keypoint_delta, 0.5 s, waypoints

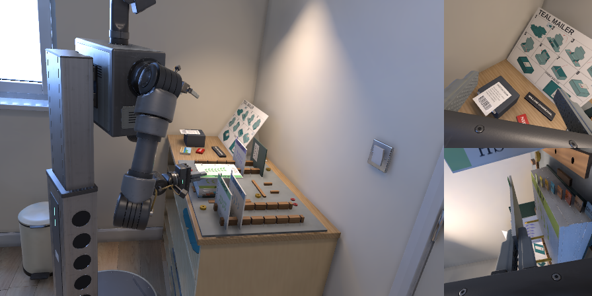R -11 555 1226, 83 0 56, 0 100 0, 4. L -142 332 1769, 54 49 69, 79 -2 -61, 110. Base. Camera 652, 4 33 94, 99 -12 0

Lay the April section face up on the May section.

R502514499498503503498494503 L500500500 B500500500
